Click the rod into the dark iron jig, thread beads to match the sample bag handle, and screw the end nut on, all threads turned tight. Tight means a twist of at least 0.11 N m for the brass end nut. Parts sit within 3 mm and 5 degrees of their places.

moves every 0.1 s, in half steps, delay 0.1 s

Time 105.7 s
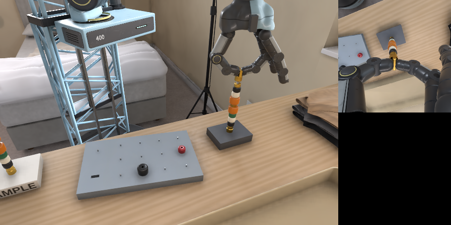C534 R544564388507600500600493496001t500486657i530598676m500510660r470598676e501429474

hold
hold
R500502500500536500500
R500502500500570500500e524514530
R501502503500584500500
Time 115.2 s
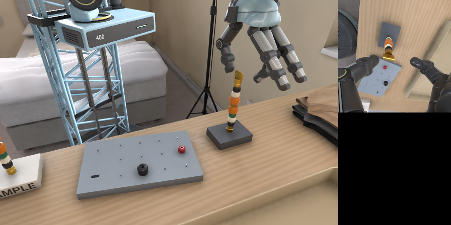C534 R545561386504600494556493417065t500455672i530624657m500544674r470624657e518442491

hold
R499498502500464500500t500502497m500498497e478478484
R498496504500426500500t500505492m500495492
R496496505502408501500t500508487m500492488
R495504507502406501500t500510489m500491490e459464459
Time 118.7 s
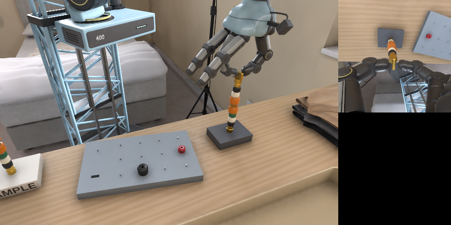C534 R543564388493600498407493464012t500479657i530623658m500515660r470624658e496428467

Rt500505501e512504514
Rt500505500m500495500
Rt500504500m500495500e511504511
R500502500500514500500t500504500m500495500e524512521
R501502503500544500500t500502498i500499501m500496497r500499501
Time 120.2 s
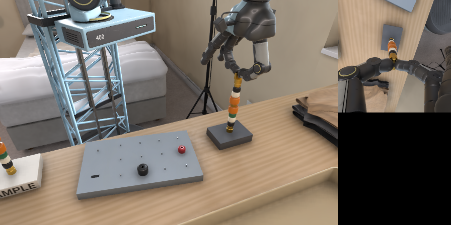C534 R543565388499600507471493596000t500486657i530605671m500509659r470605671e516441481

R502508501500600500500i500494503r500494503
R503508499500598500500i500494503r500494503
R503510499500596500500
R503510499500596500500
R503510499500594500500
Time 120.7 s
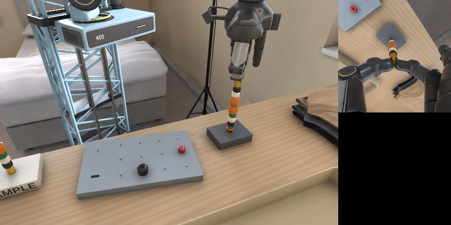C534 R544565388505600505557493582000t500486657i530596676m500509659r470596676e523449489

R501510498500594500500
R501510498500594500500
R501510498500594500500
R501510498500592500500
R502510496500590500500
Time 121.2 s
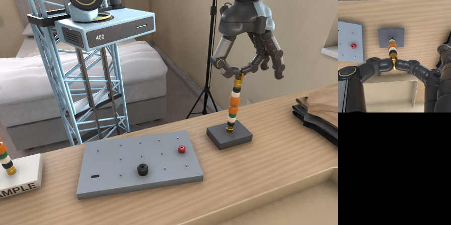C534 R544565388507600500599493510001t500485657i530595676m500510659r470595676e529458497

R502510496500590500500
R499510497500590500500
R501510498500588500500i500499500m500480488r500499500
R501510498500586500500
R499510497500584500500
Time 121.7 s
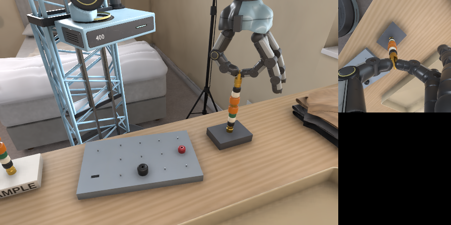C534 R544565388505600496576493436003t500484658i530595676m500511660r470595676e536469503

R499510497498576499500
R501510498498566499500
R501510498500542500500
hold
R499512497500506500500
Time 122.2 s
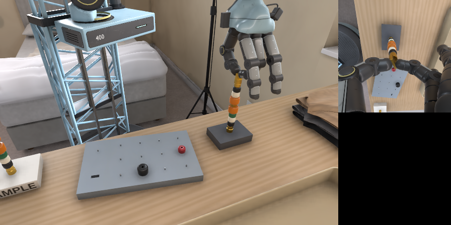C534 R544565388503600493533493406005t500483659i530594676m500511661r470594676e538475506

hold
Rt500512494m500482489
R501508498t500505498m500492496
R501504498t500499500m500499500
Rm500501500
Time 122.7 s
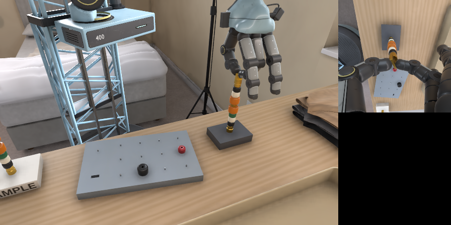C534 R544565388503600493532493406006t500482659i530594676m500511661r470594676e538475506

R499504497t500499499
Rm500502500
Rt500498500m500503500
Rt500494500i500507497m500507500r500507497
Rt500493500i500516491m500507499r500516491
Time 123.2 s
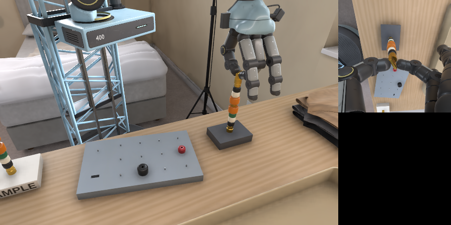C534 R544565387503600493532493405013t500479659i530596676m500515661r470596676e539475506

R500500500t500496499i500517491r500517491
Rt500500499i500516490m500502499r500516490
Rt500503500i500514490r500514490
Rt500503500i500511491r500511491
Ri500508493r500508493
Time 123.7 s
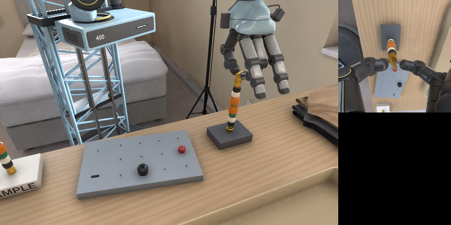C534 R544565387503600493532493405019t500477658i530620661m500520660r470620661e539475506

hold
hold
R500476500t500497500m500503500
R497452501496500498500t500494500i500501500m500507500
R488434502489500491500t500493500m500507500
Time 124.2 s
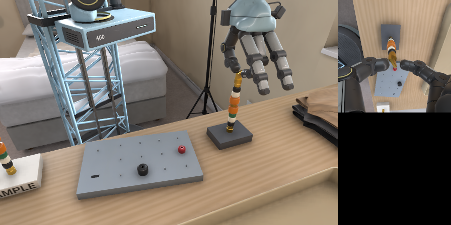C534 R543561387503600492532492406023t500476658i530625657m500523660r470624657e538473507

R477434503479500483500
R453444504473500476500
R429456505471498475500
R412468502471500475500
R408476503471500477500
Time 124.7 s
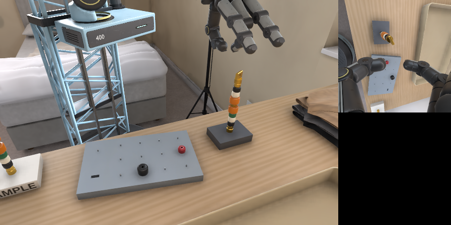C534 R530547387523593470528465411033t500471658i530625657m500527660r470624657e527459520

R422484504475500481500
R443490502483500489500
R470496498492502494500
hold
R499500502
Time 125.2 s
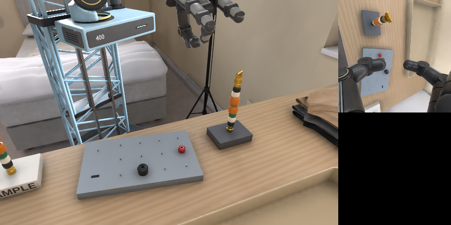C534 R517544387532585458522450416033t500471658i530625657m500527660r470624657e521452524

hold
R500500500
hold
hold
hold
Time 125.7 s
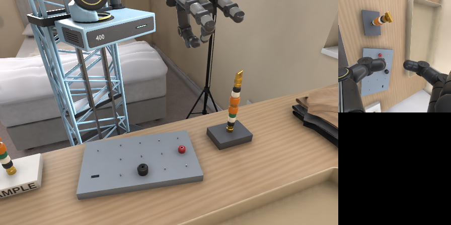C534 R517544387532585458522450416033t500471658i530625657m500527660r470624657e521452524

hold
hold
hold
hold
hold
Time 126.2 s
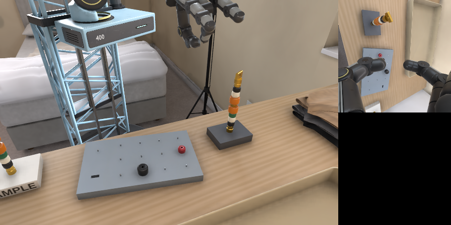C534 R517544387532585458522450416033t500471658i530625657m500527660r470624657e522452524

done
